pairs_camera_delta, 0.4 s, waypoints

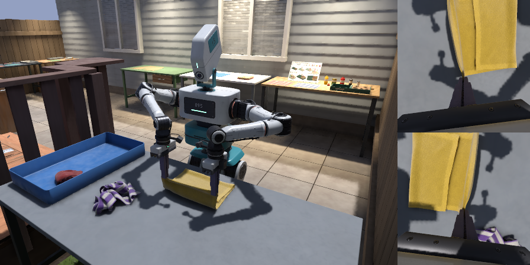R -159 200 1245, 0 93 36, -53 30 -79, 3. L 66 251 1117, 0 93 36, 53 -30 79, 3. Base. Camera 739, -1 -93 -37

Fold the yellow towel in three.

R: position x=+33 y=-50 z=+52 rotation rx=+2.5 ry=+0.0 rz=+0.0 grip=-3 | L: position x=+32 y=-50 z=+50 rotation rx=+1.8 ry=+0.6 rz=-1.6 grip=-2 | base forward=+0 left=+0 turn_left=+0.0
